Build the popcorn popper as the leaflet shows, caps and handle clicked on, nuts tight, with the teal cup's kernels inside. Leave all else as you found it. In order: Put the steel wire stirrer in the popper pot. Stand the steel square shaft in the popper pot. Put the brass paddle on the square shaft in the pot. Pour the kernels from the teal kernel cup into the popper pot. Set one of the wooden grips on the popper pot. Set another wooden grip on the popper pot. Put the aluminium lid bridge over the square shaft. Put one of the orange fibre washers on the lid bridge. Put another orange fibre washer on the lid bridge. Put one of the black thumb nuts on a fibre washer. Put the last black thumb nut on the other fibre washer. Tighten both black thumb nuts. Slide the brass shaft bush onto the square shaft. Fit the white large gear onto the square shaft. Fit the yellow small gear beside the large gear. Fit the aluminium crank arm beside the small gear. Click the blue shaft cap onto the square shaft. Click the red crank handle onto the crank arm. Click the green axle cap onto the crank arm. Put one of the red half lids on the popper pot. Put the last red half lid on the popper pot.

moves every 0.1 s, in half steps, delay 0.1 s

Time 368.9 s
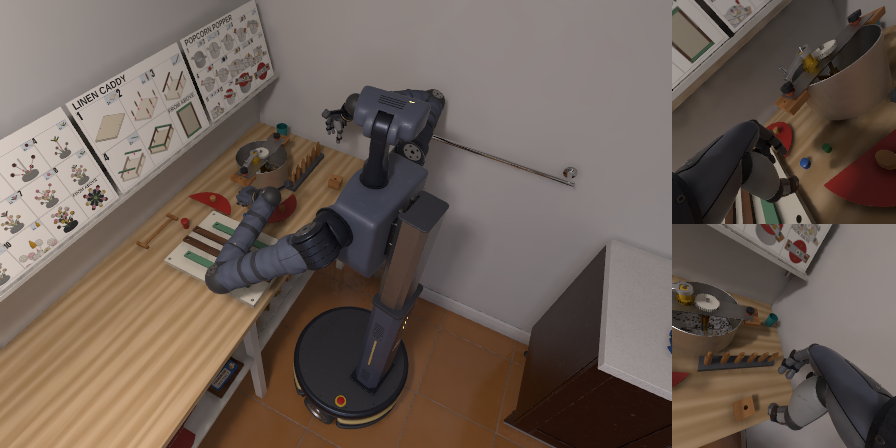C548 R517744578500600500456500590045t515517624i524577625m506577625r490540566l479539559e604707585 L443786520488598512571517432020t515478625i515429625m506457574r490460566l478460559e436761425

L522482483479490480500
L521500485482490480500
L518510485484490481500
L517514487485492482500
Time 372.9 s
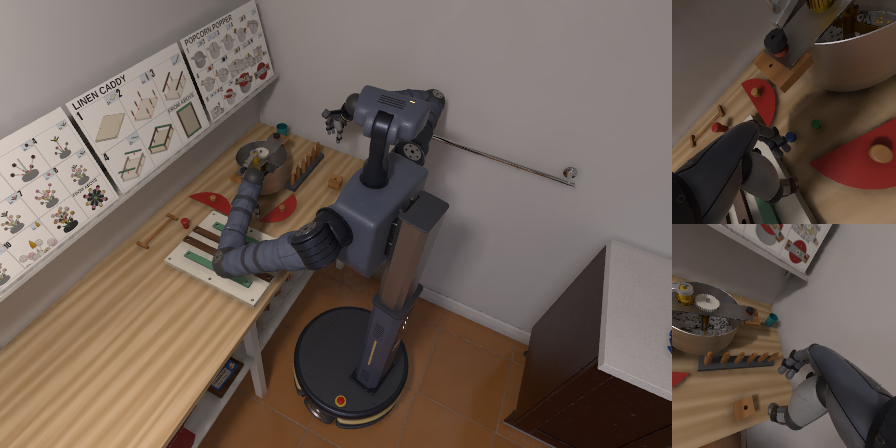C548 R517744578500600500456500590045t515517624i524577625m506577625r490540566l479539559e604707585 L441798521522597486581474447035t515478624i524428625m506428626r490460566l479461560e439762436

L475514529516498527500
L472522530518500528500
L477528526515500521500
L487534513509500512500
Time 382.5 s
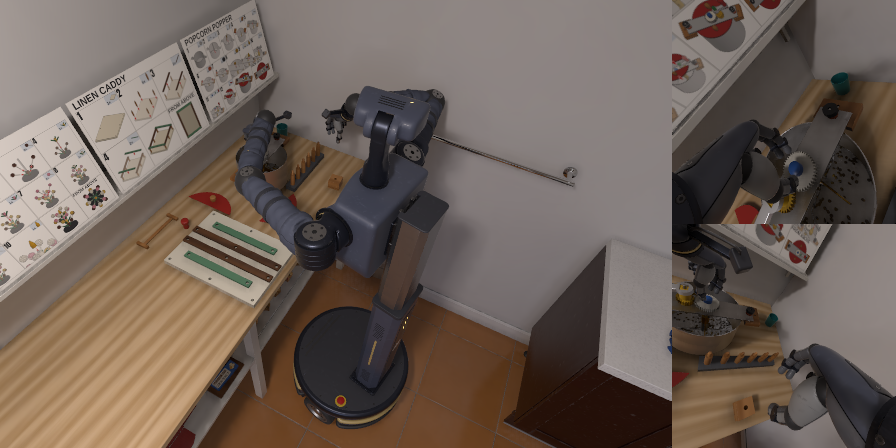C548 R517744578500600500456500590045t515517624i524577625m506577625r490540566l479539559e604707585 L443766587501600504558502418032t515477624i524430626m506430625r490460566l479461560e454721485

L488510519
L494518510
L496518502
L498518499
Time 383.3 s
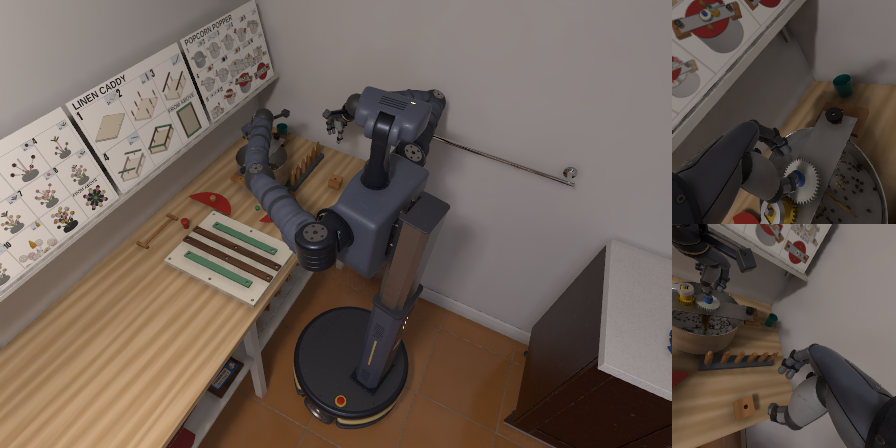C548 R518744577499600500456500590045t515517624i524577625m506577625r490540566l479539559e604707585 L441768590501600504557502418030t516475624i524430626m506430625r490460566l479461560e458722488

L496524495t499502501
L499522497t498503501
L500522500t498504501
L501522506t498505502
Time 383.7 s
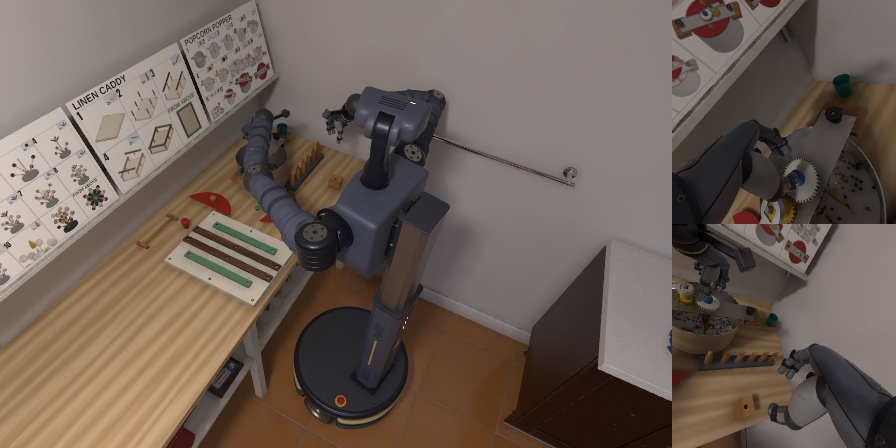C548 R518744577499600500456500590045t515517624i524577625m506577625r490540566l479539559e604707585 L442768589501600504557502418029t516474624i524430626m506430625r490460566l479461560e458722487

L500522507t498506502
L496524507
L491524506
Lt500505501
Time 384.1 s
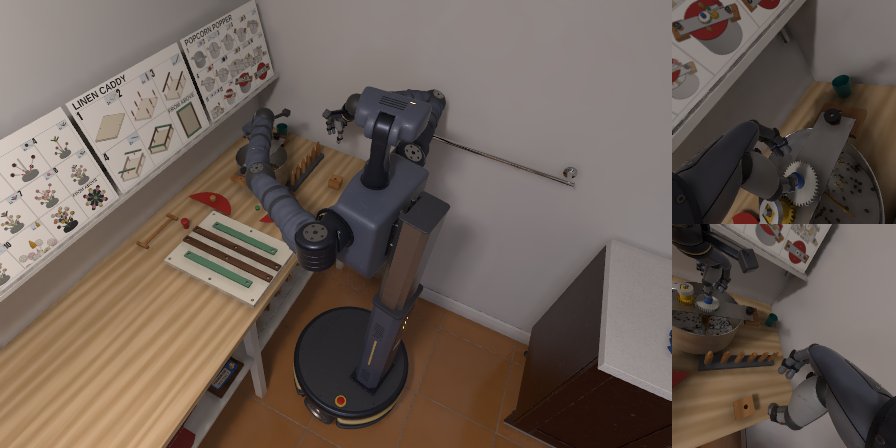C548 R518744577499600500456500590045t515517624i524577625m506577625r490540566l479539559e604707585 L442768590501600503557502418031t514476625i524430626m506430625r490460566l479461560e459722488

Lt500504500
Lt500503500
Lt501502500
L494522501
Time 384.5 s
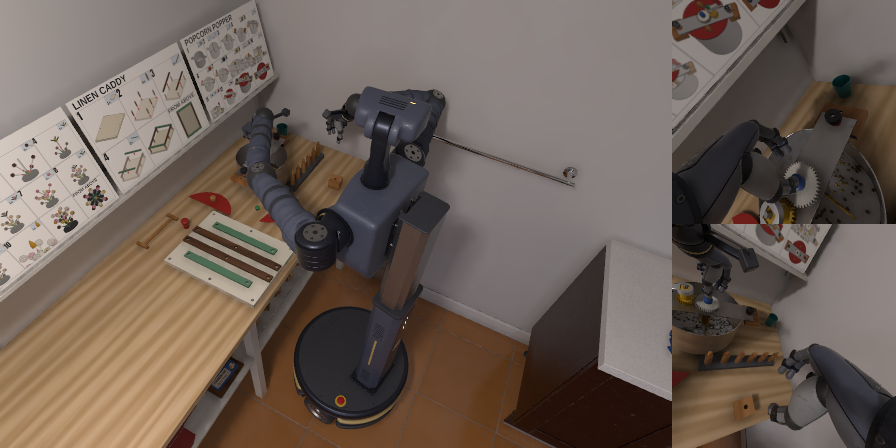C548 R518744578499600500456500590045t515517624i524577625m506577625r490540566l479539559e604707585 L442768591501600503557502418034t514479625i524430626m506430625r490460566l479461560e460722489

L494510501
L494494501t501501500
L488470493502502501500e476482483
L481448477502504501500t500502500i500496500m500496500e456462473
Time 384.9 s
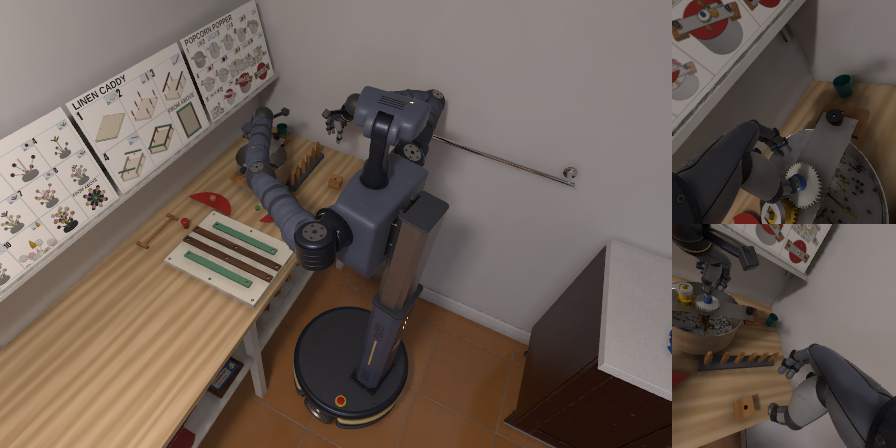C548 R517744578500600499456500590045t515517624i524577625m506577625r490540566l479539559e604707585 L440766590501600503557502418034t515479625i524430626m506430625r490460566l479461560e458720487

L472444462500506500500t500504500i500494500m500494500e449464464
L467456454500508500500t500503500e445476456
L460478447500512500500
L454504441498514499500
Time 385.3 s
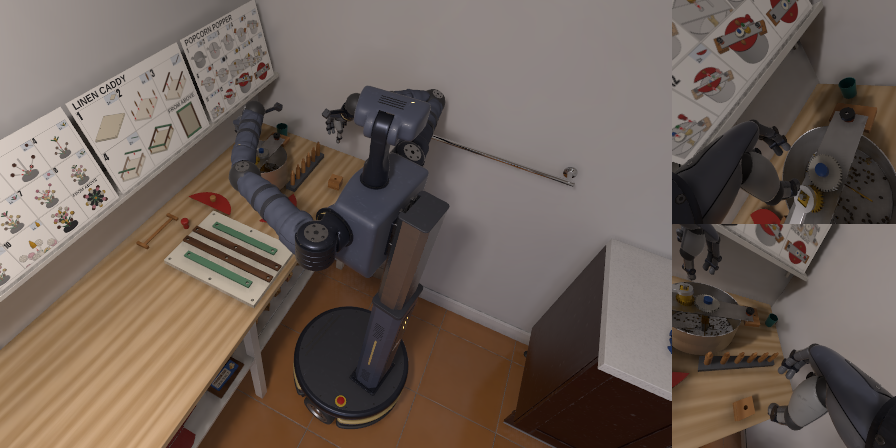C548 R517744578499600500456500590045t515517624i524577625m506577625r490540566l479539559e604707585 L435757583501600503553503415043t515482625i524424626m506424625r490460566l479461560e449715481

L452532440498512499500
L456552442500512500500
L450554436500512500500
L442540427497514501500e457522429
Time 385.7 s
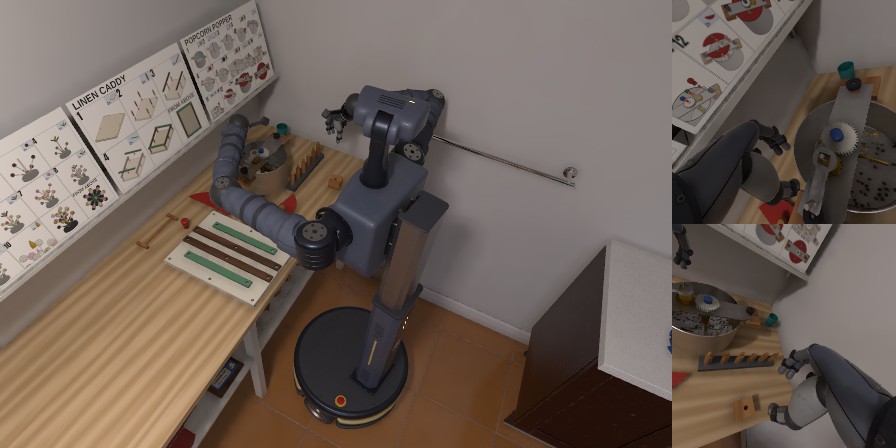C548 R517744578499600500456500590045t515517624i524577625m506577625r490540566l479539559e604707585 L423766568501600503544502410043t515482625i524424626m506424625r490460566l479461560e435721464

L437526419497516501500e458516423
L437520416498518499500e463514419
L435518415500518500500e468514422
L434520417500516500500
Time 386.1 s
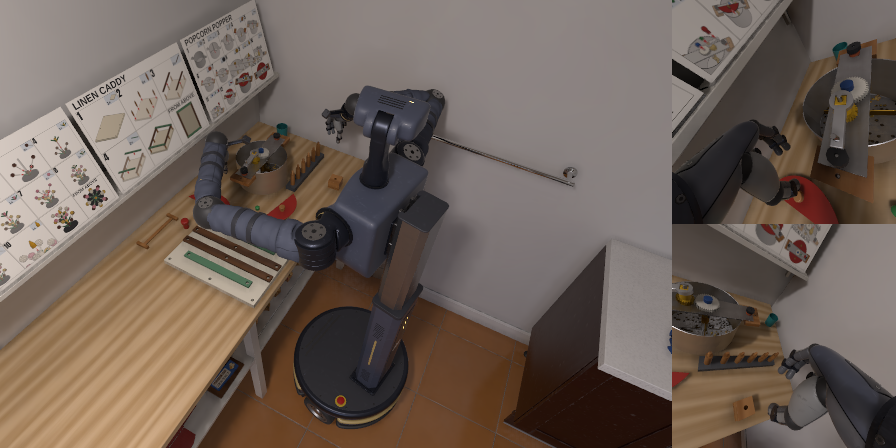C548 R517744578499600500456500590045t515517624i524577625m506577625r490540566l479539559e604707585 L409771550500600502532502405043t515482625i524424626m506424625r490460566l479461560e427724447

L437524419498516499500
L439530420498516499500
L439536420499516502500
L440542423499516502500
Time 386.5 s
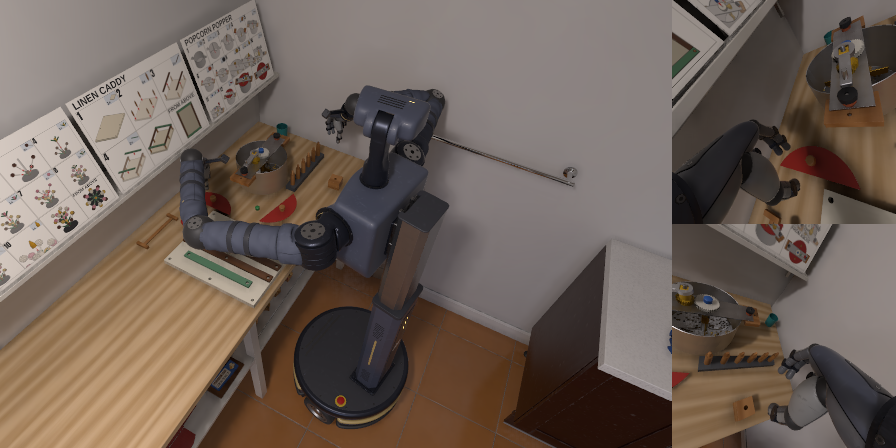C548 R517744578499600500456500590045t515517624i524577625m506577625r490540566l479539559e604707585 L396777533500600501521501402043t515482625i524424626m506424625r490460566l479461560e424729433

L441542424500516500500
L444542428498516499500e500516465
L452542437497512501500e501512475
L460542450499510502500
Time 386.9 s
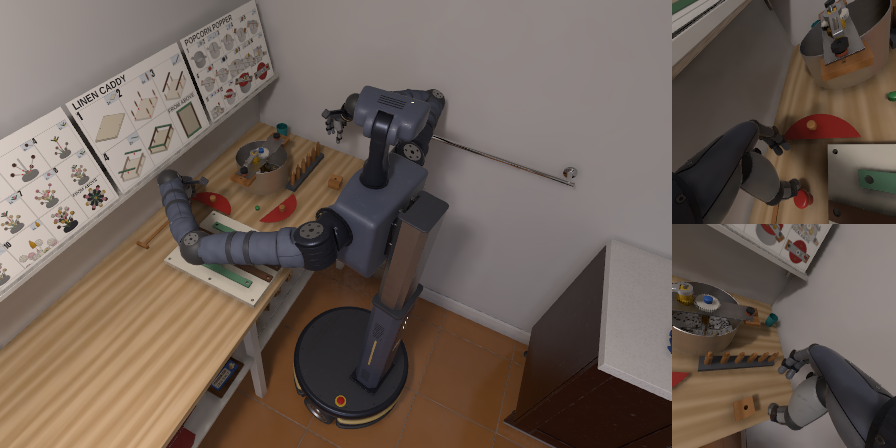C548 R517744578500600500456500590045t515517624i524577625m506577625r490540566l479539559e604707585 L385785519500600500511500401043t515482625i524424626m506424625r490460566l479461560e424733427

L474542465500508500500
L481538477
L491530488499502502500
L496522495
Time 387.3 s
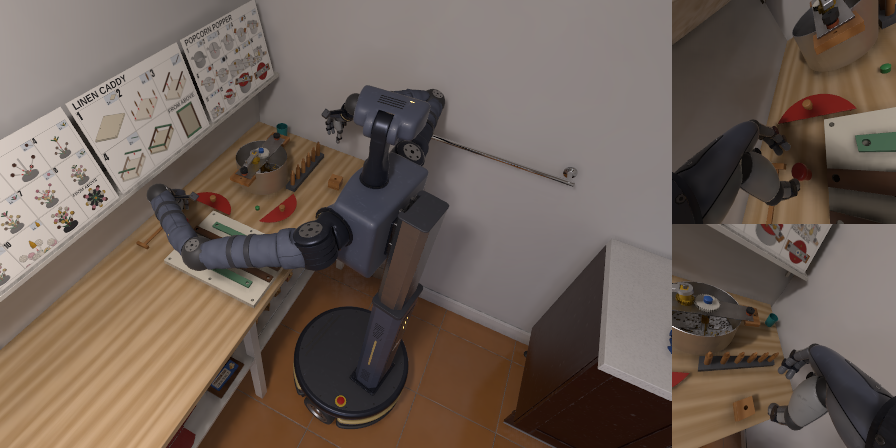C548 R517744578500600500456500590045t515517624i524577625m506577625r490540566l479539559e604707585 L380793512500600500506500400043t515482625i524424626m506424625r490460566l479461560e425737425

L500512500
hold
hold
hold
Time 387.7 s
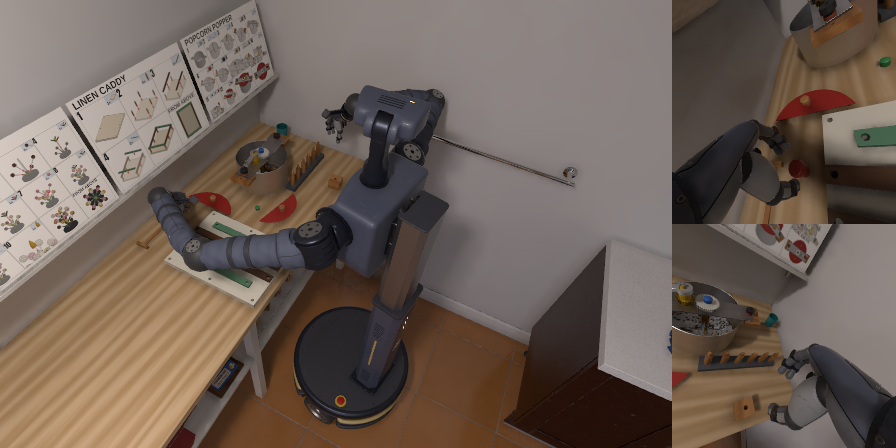C548 R517744578500600500456500590045t515517624i524577625m506577625r490540566l479539559e604707585 L380796512499600500506500400043t515482625i524424626m506424625r490460566l479461560e425738425

L498516499
L499532497
L501546498
L498548499t500494500i500505500m500504500
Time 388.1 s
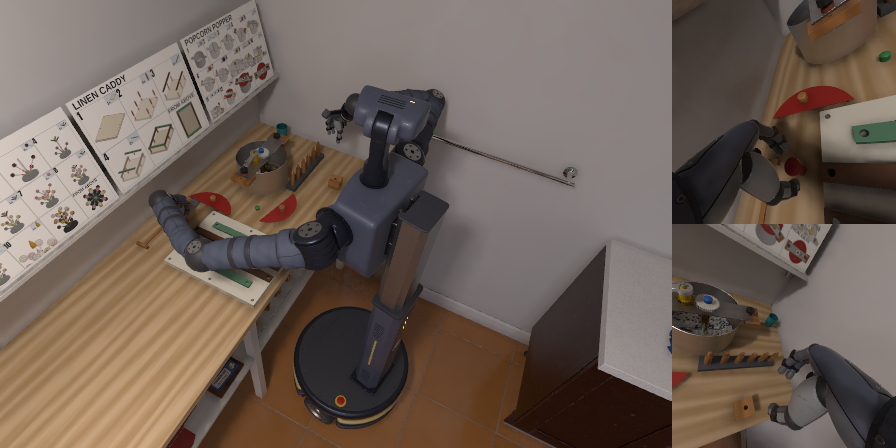C548 R517744578500600500456500590045t515517624i524577625m506577625r490540566l479539559e604707585 L379801512499600500506500400043t515482625i524424626m506424625r490460566l479461560e426741426

L500538500501500498500t500493500i500506500m500505500
L500524500i500506500m500505500
L500512500t500497499i500503499m500502499l500500499
Lt500491498i499505499m500504499r500500498l500500498
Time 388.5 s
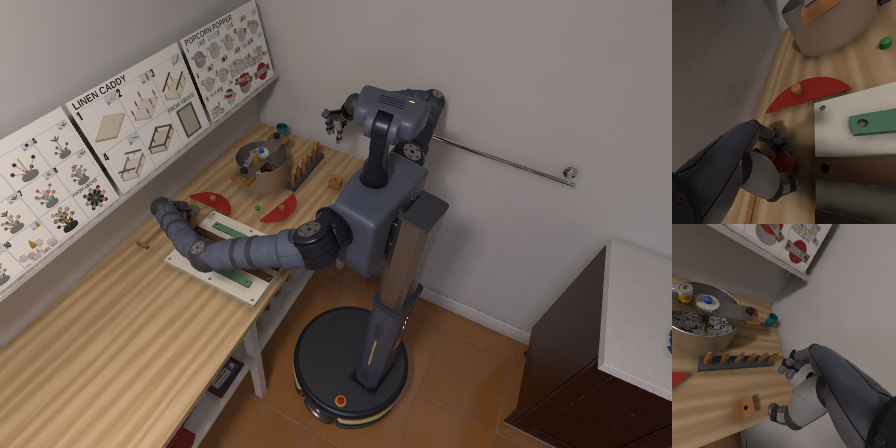C548 R517744578500600500456500590045t515517624i524577625m506577625r490540566l479539559e604707585 L379807512500600500506500400030t515476624i524431625m506429625r490460566l479461560e427744428

Lt499500500i499500500m500502500r499500500l501500500
Lt500499501i500503501m500503501r500500501l500500501
Lt500499501i501504501m500504501r500500501l500500501
Lt500496500i501506500m500505500
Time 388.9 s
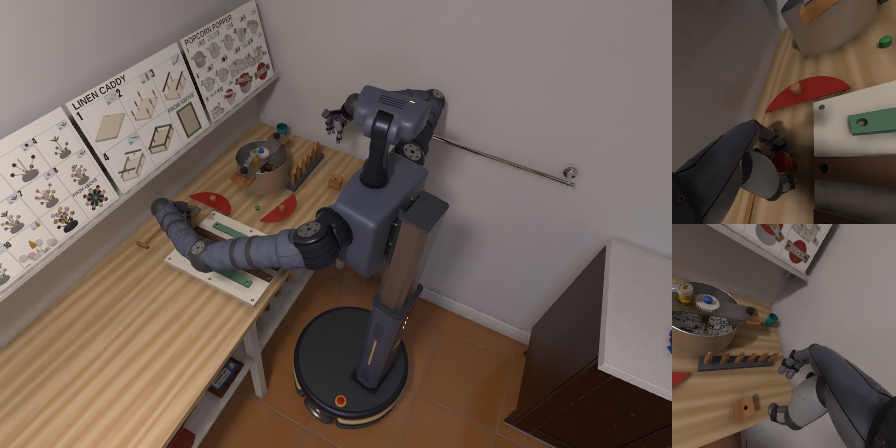C548 R517744578500600500456500590045t515517624i524577625m506577625r490540566l479539559e604707585 L379807512500600500506500400024t515473624i524435626m506433626r490460566l478461560e427744428

Lt500495500i500507500m500506500
Lt500496500i500507500m500505500
Lt500501500i500502499m500505500
Lt501495499i499504499m500502499
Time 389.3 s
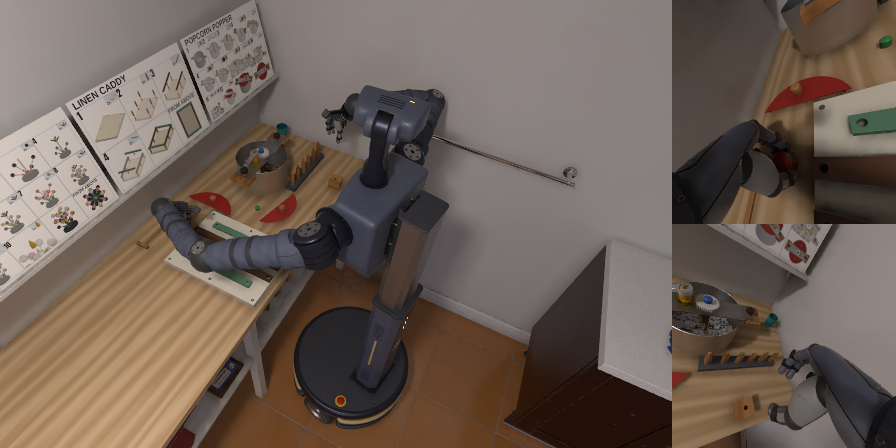C548 R517744578500600500456500590045t515517624i524577625m506577625r490540566l479539559e604707585 L379807512500600500506500400016t515471625i524440626m506439626r490460566l478461560e427744428

Lt502486495i498507497m500504497r500500498l501500498
Lt502478493i498510497m499507496r500500497
Lt502478492i498512496m499509496r500500497l501500497
Lm499510496r500500497
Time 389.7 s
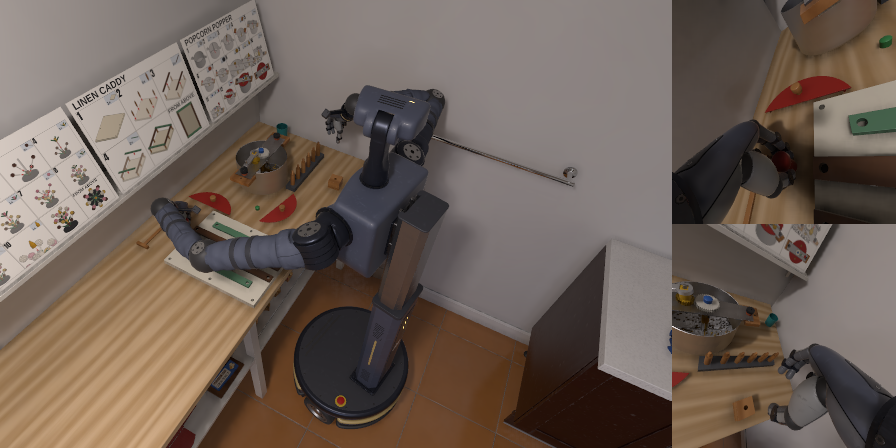C548 R517744578500600500456500590045t515517624i524577625m506577625r490540566l479539559e604707585 L379807512500600500506500400013t514468624i524441626m506439625r490460564l479461558e427744428

Lt503480493r500500497l501500497
Lr500500497
Lr500500497l500500498
Lr500499497l500500498
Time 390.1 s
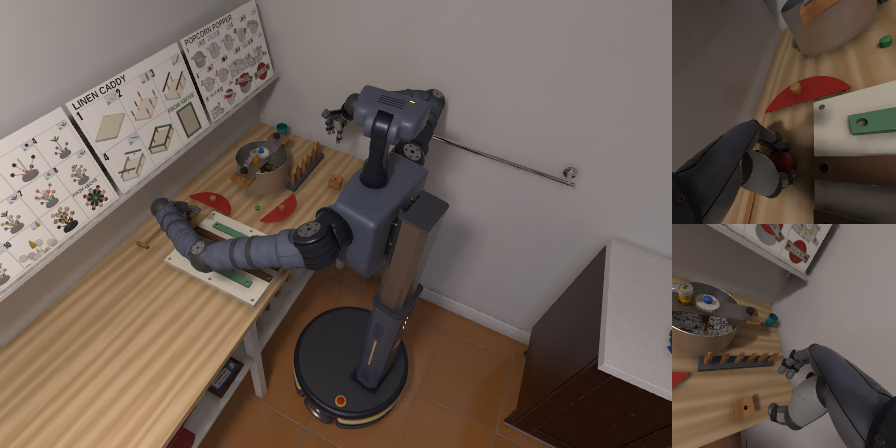C548 R517744578500600500456500590045t515517624i524577625m506577625r490540566l479539559e604707585 L379807512500600500506500400013t514468624i524442626m506439625r490460560l479461554e427744428

L500496500
L502484501r500499498l500499498
L503470502
L510452506500496500500e487472483
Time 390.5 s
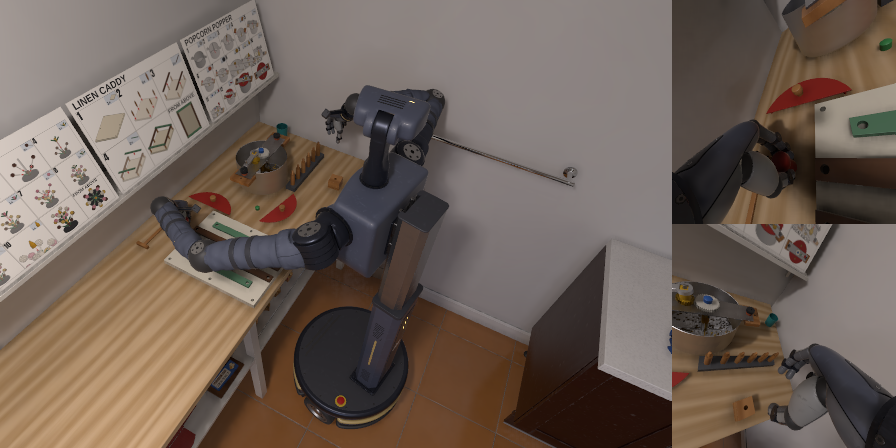C548 R517744578500600500456500590045t515517624i524577625m506577625r490540566l479539559e604707585 L380805512500600500506500400013t514468624i524442626m506439625r490459558l479460552e427743428

L517438515501492498500r499499499l500499499
L532428529502486497500
L546424540503478495500
L554422545504474493500r500498499l500499499
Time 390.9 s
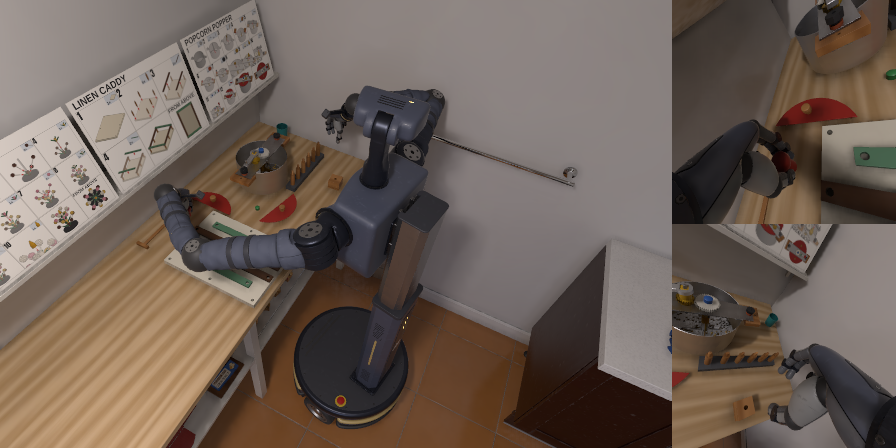C548 R517744578500600500456500590045t515517624i524577625m506577625r490540566l479539559e604707585 L386790518502600502517501401013t514468624i524442626m506439625r490458557l478459551e424735423

L556424546504474493500
L557424549504474493500
L557426549504474493500e494462522
L561436554504472493500e497464528
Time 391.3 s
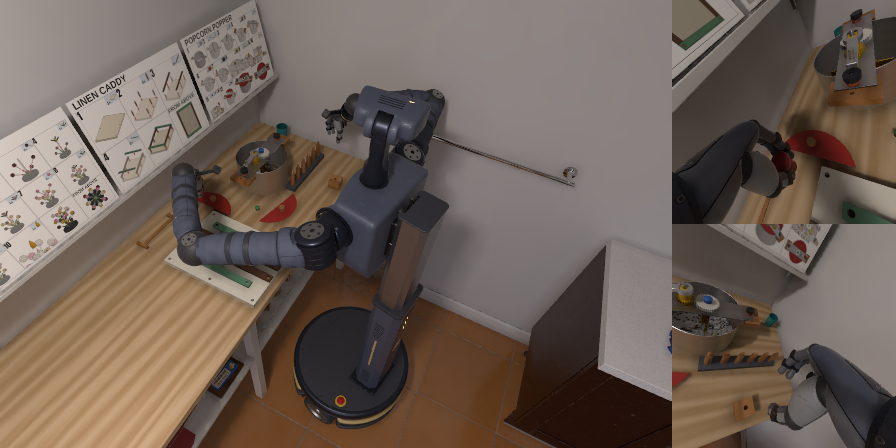C548 R517744578500600500456500590045t515517624i524577625m506577625r490540566l479539559e604707585 L398774528506600506535503406013t514468624i524442626m506439625r490457556l478458550e423728425

L564444556506470494500
L560444551505472496500
L554436545505474496500
L549434542505478496500
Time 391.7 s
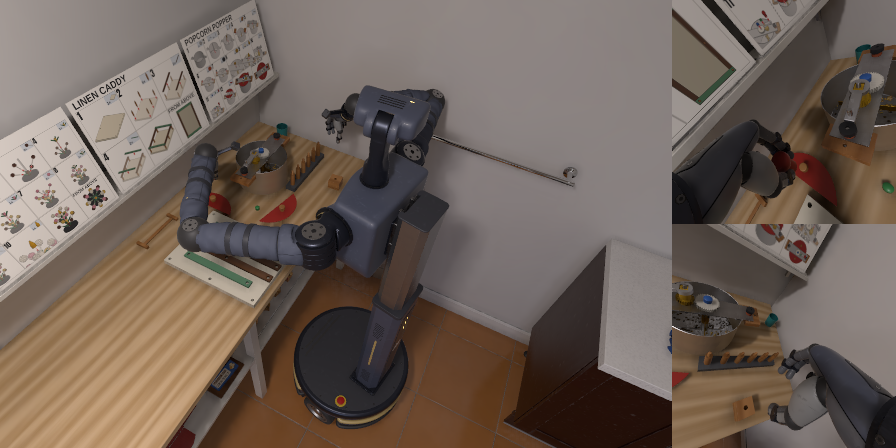C548 R517744578500600500456500590045t515517624i524577625m506577625r490540566l479539559e604707585 L411761539507599511554505416013t514468624i524442626m506439625r490457556l478458550e423722433

L544440539505478496500
L546462540505478496500
L551488543505476496500e512490545
L554504545506476499500e515494549
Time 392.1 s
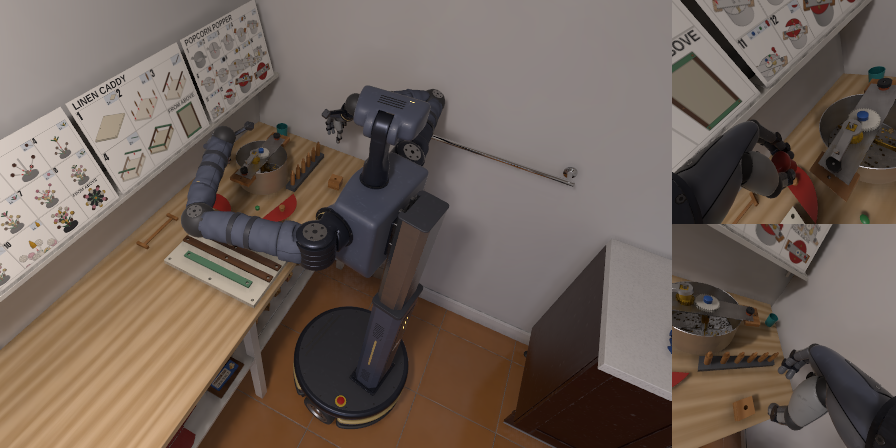C548 R517744578500600500456500590045t515517624i524577625m506577625r490540566l479539559e604707585 L420753547508599515565506425013t514468624i524442626m506439625r490457556l478458550e424719440

L553510544506476499500e518502551
L545516537506480499500e517506545
L534516528504484498500e514504534
L521518515503490499500e510508522
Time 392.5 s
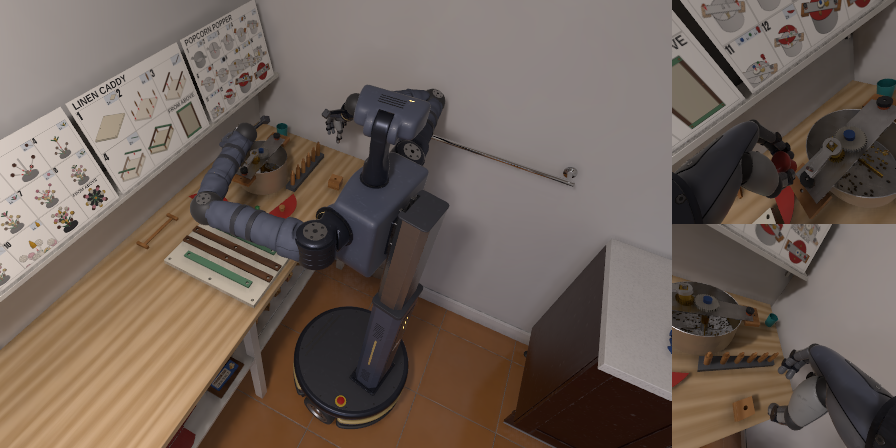C548 R518745578500600499456500590045t515517624i524577625m506577625r490540566l479539559e604707585 L431756557506598520578508437013t514468624i524442626m506439625r490457556l478458550e428719452

L511512509502494501500e508510514
L505510503500498500500e505510508
Le500500500
hold
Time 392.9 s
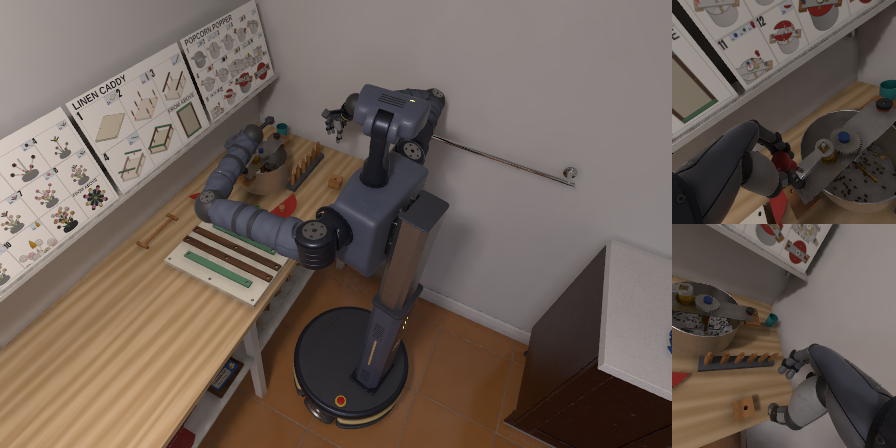C548 R517744578500600500456500590045t515517624i524577625m506577625r490540566l479539559e604707585 L433758558506598521579508440013t514468624i524442626m506439625r490457556l478458550e429720454

hold
Lt504480493i497512495
hold
L503504499
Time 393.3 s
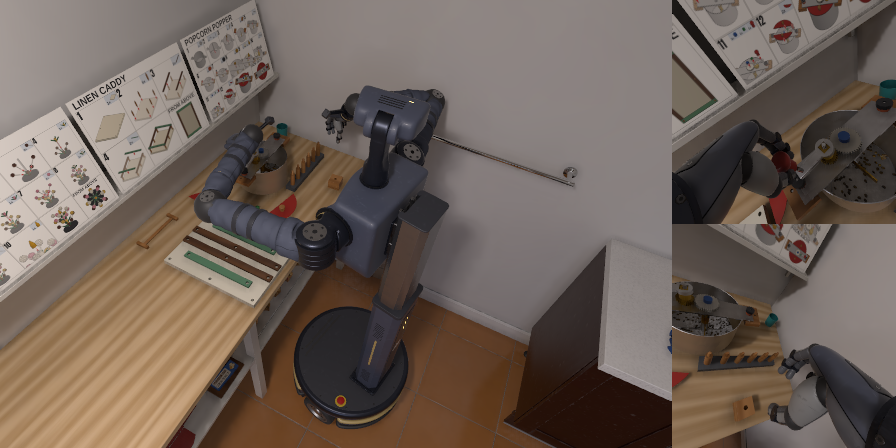C548 R517744578500600500456500590045t515517624i524577625m506577625r490540566l479539559e604707585 L432757558506598521579508440012t514468624i524442626m506439625r490457556l478458550e429720454

L506514501500500504500
L505520503501498506500
L502518504
L502512501
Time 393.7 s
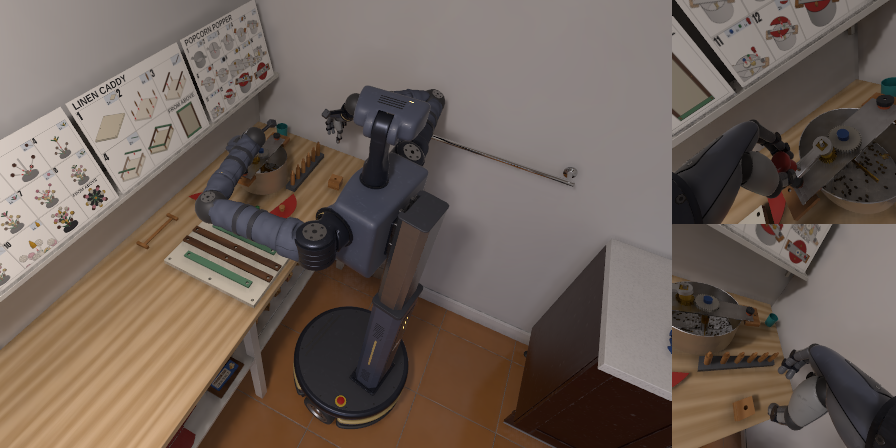C548 R517744578500600500456500590045t515517624i524577625m506577625r490540566l479539559e604707585 L433761558503598522580511440013t514468624i523442625m506439625r490457556l478458550e430722455

hold
hold
hold
L499498502
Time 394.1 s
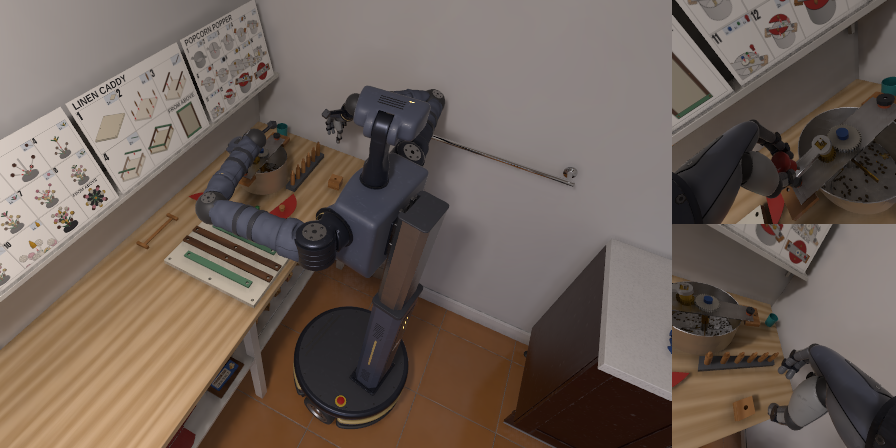C548 R517744578500600500456500590045t515517624i524577625m506577625r490540566l479539559e604707585 L433761558503598522580511440012t514468624i523442625m506439625r490457556l478458550e430722455

L500496500
L502494501
L503494499
hold
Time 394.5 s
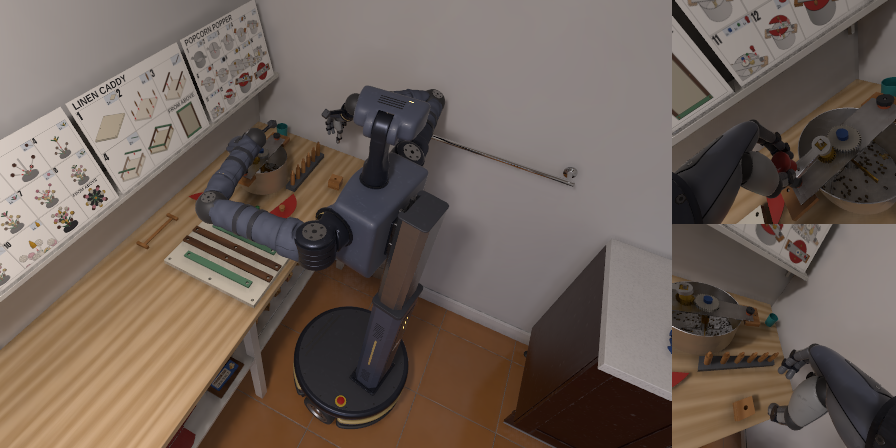C548 R517744578500600500456500590045t515517624i524577625m506577625r490540566l479539559e604707585 L434760559503598522580511440013t515468624i523442625m506439625r490457556l478458550e430722455

L501502498
L500506500
L500508500
hold
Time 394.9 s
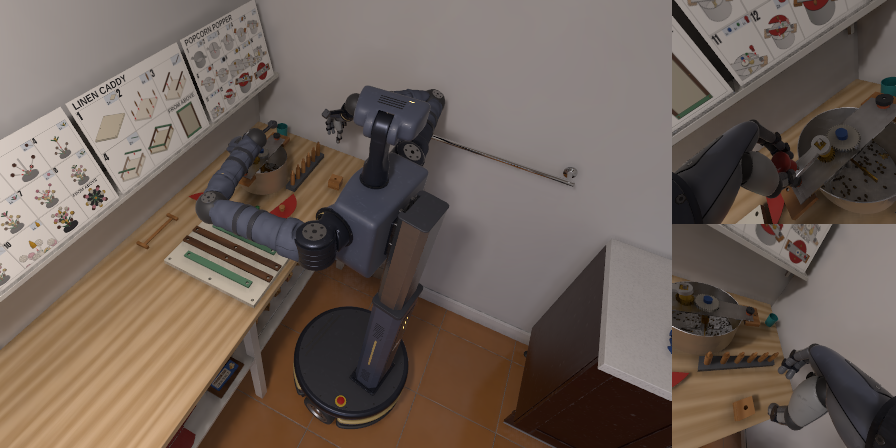C548 R517744578500600500456500590045t515517624i524577625m506577625r490540566l479539559e604707585 L434761558503598522580511440012t514468624i523442625m506439625r490457556l478458550e430722455

hold
L500498500
L500494500
L497494501
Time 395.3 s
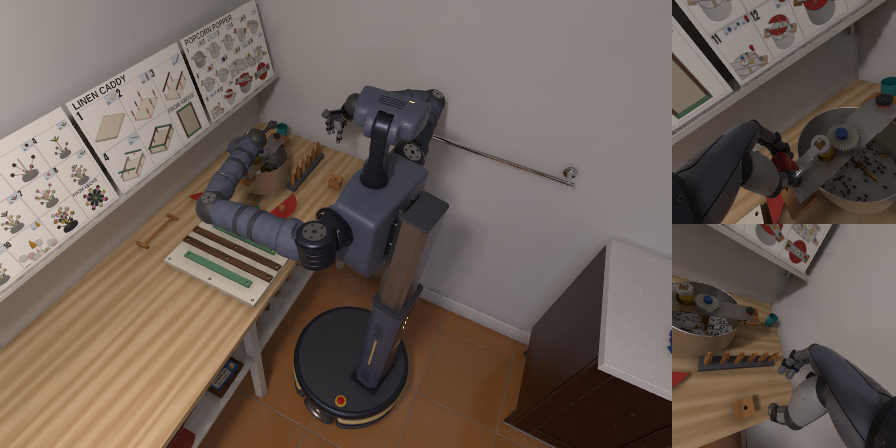C548 R517744578499600500456500590045t515517624i524577625m506577625r490540566l479539559e604707585 L434761558503598522580511440013t515468624i523442625m506439625r490457556l478458550e430722455

L497494501
L497498498
L498502499
L498506499
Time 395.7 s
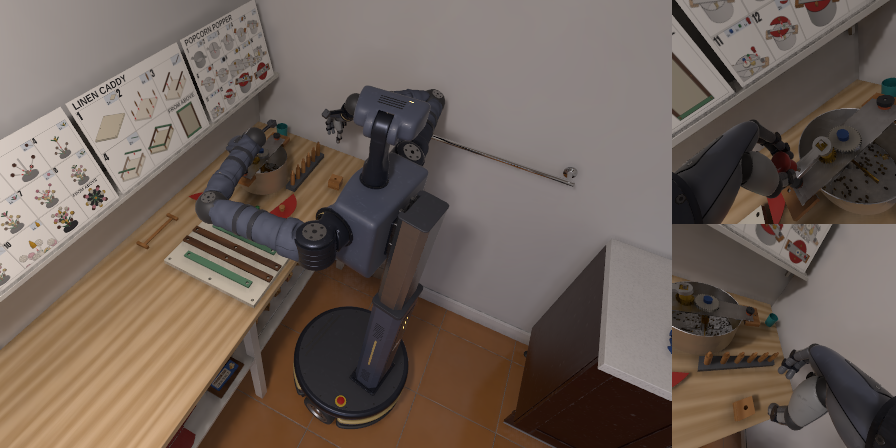C548 R517744578500600500456500590045t515517624i524577625m506577625r490540566l479539559e604707585 L433760558503598522580511440013t515468624i523442625m506439625r490457556l478458550e430722454

L499508502
hold
Lt503479493i498511496
hold
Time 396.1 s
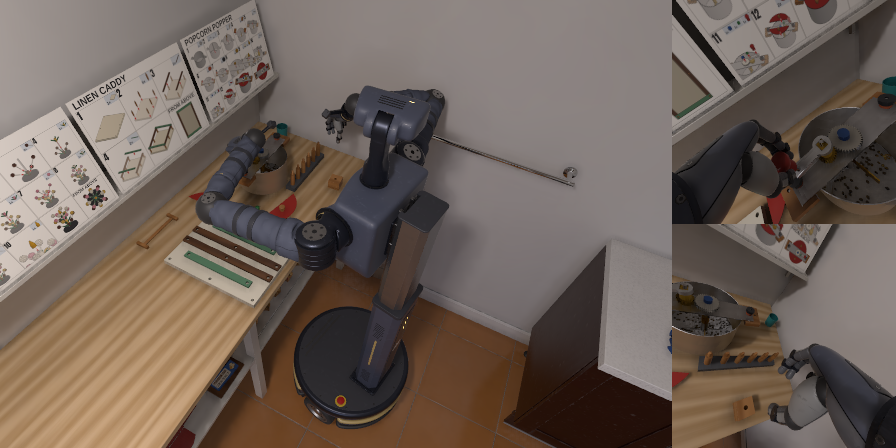C548 R517744578499600500456500590045t515517624i524577625m506577625r490540566l479539559e604707585 L433761558503598522580511440012t514468624i523442625m506439625r490457556l478458550e430722455

hold
L500498500
L500494500
L501494498
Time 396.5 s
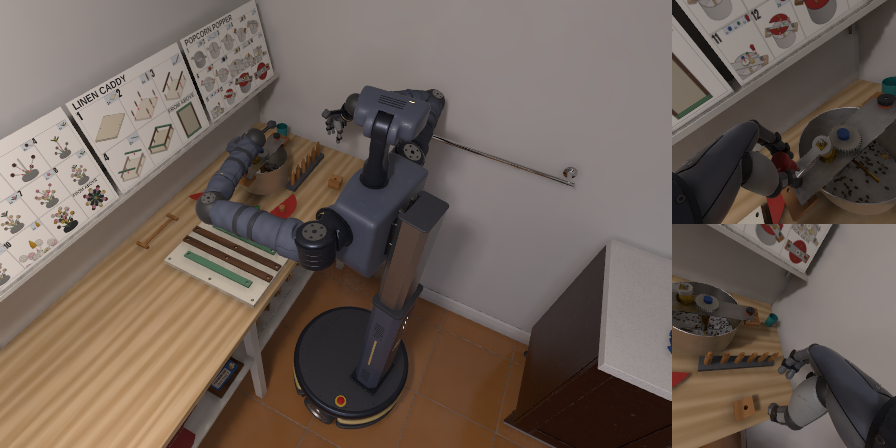C548 R517744578500600500456500590045t515517624i524577625m506577625r490540566l479539559e604707585 L433761558503598522580511440013t514468624i523442625m506439625r490457556l478458550e430722455

L501494498
L501498498
L501502498
L501506498
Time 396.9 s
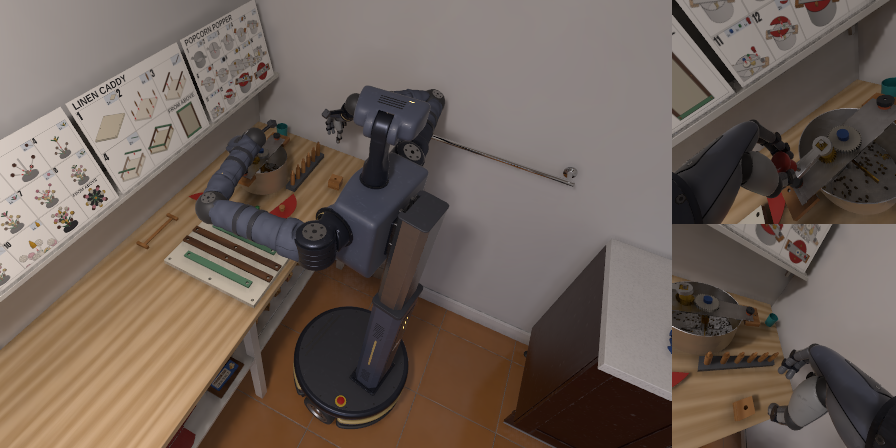C548 R517744578500600500456500590045t515517624i524577625m506577625r490540566l479539559e604707585 L433760558503598522580511440013t514468624i523442625m506439625r490457556l478458550e430722454

L500508500
hold
hold
L501510503t503477491i498512495m500511495
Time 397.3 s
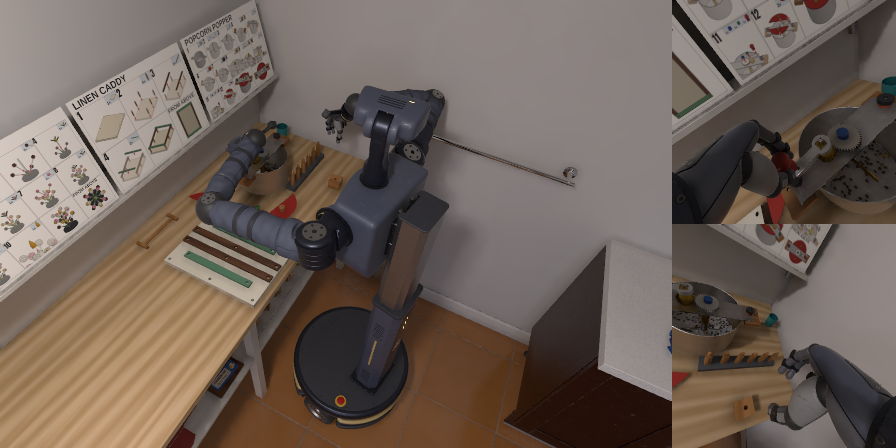C548 R517744578499600500456500590045t515517624i524577625m506577625r490540566l479539559e604707585 L433761558503598522580511440013t514468624i523442625m506439625r490457556l478458550e430722454

L502518504t504475491i498513495m500512495
L502524504t504474490
L503530507
L502538508
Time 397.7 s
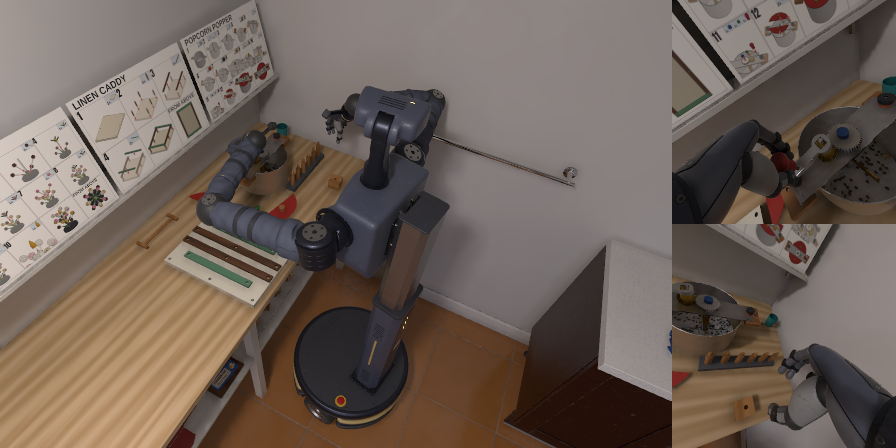C548 R518744577499600500456500590045t515517624i524577625m506577625r490540566l479539559e604707585 L433763558503597523580512441011t515467624i524444625m506439625r490457556l478458550e430724455

L502538508i498510496m500513494
L500534504t501478491i499502499m499517492
L498528503t501482492i499506498m499512494
L502518501t500488496i499505499m499509497
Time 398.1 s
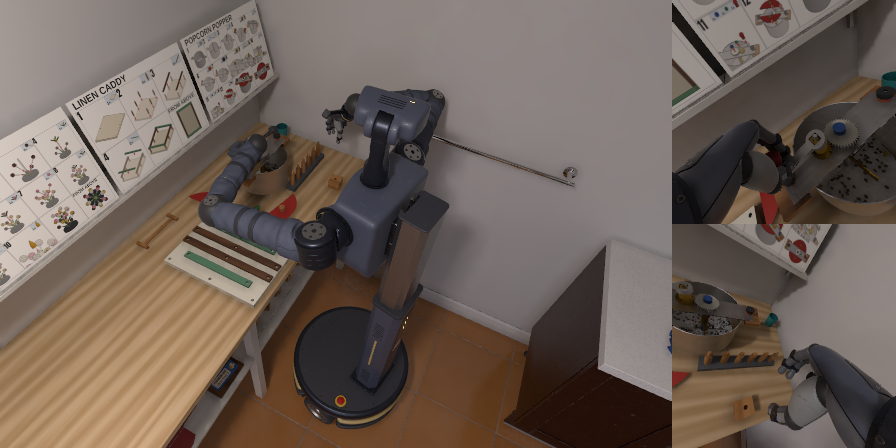C548 R517744578500600500456500590045t515517624i524577625m506577625r490540566l479539559e604707585 L434768560503597522580511440000t517455620i523449623m505445622r490457556l478458550e431726456

Lt501487494i498508497m500507497
Lm500504499
L501508503t502487494i498509497m500506498
hold
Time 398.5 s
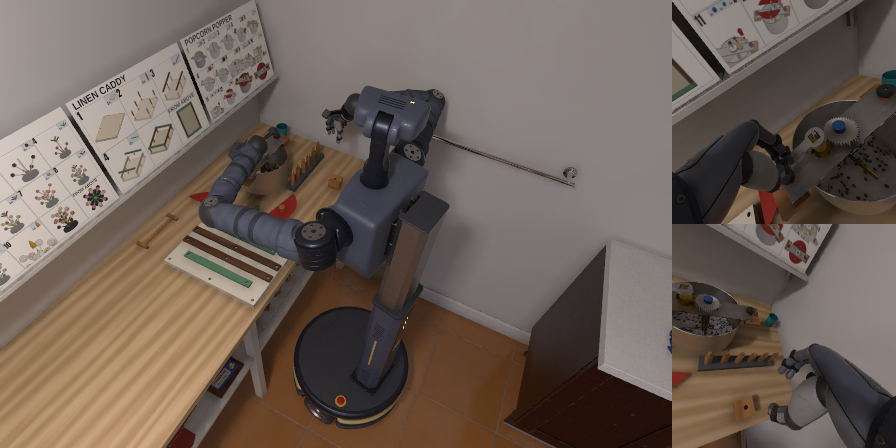C548 R517744578499600500456500590045t515517624i524577625m506577625r490540566l479539559e604707585 L434768560503597522580511441000t515453620i522450623m505448622r490457556l478458550e431727455

hold
L501508503t503486494i498509496m500506497
hold
Lt503489495i498507497m500504498r500501501l500500501
Lt502502500i500497500m501495501r500502503
